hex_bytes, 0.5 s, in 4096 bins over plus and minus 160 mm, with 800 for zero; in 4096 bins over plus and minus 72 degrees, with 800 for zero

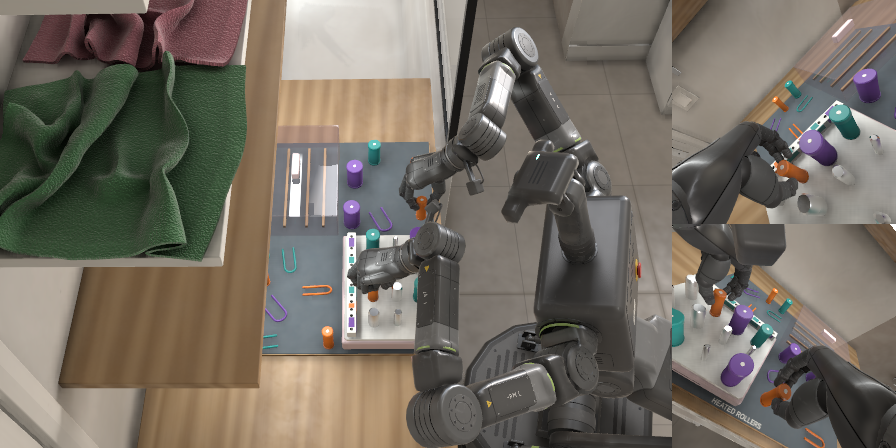R 141 1354 948, 0 100 0, -100 0 1, 14, tips 15 31 124, 24 59 125, 6 60 125, -10 42 56, -22 42 51. L 36 1372 766, -7 100 -2, 98 7 -19, 27, tips 15 -26 124, 23 -68 125, 6 -68 125, -10 -41 65, -22 -39 58. Base. Camera 2328, -3 83 55, 100 3 0

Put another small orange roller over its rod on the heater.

ACD826584800800800FF48008008008008008008008008008008008008008008005FE6867577D88269A9AC17FE81A8008007DF8008007E57FF80080E80C80D8007FD800800800
